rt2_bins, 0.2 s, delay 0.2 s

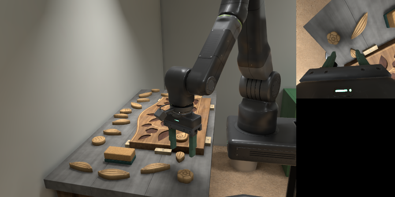R 315 307 867, 0 -1 -100, 87 -48 0, 63. Base. Camera 212 954 1259, 29 -90 -32, -96 -28 -7

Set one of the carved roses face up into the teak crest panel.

0 125 139 124 128 128 128 108 128 128 128
